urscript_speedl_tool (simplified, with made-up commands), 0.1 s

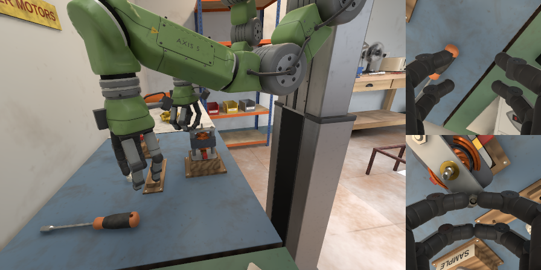R -65 212 585, 0 100 0, -48 0 -87, 6, tips 18 -11 131, 18 11 130, -18 7 129, -18 -7 129. L -135 193 307, 0 100 0, 63 0 -77, 45, tips 18 30 146, 18 -31 147, -18 -30 146, -18 30 147. Base. Camera 1174, -2 37 93, 100 6 0

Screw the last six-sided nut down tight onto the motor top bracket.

right: speedl(in_tool([0.003, -0.020, 0.002, -0.02, 0.04, 1.15]), a=5)
right: rq_move(255)
right: set_thumb([0.000, -0.011, 0.000])
right: set_index([0.000, 0.011, 0.001])
right: set_middle([0.000, 0.000, 0.000])
right: set_ring([0.000, 0.000, 0.000])
left: speedl(in_tool([0.000, 0.000, 0.000, 0.00, 0.00, 0.00]), a=5)
left: rq_move(165)
left: set_thumb([0.000, 0.000, 0.000])
left: set_index([0.000, 0.000, 0.000])
left: set_middle([0.000, 0.000, 0.000])
left: set_ring([0.000, 0.000, 0.000])
set_base([0.000, 0.000, 0.00])
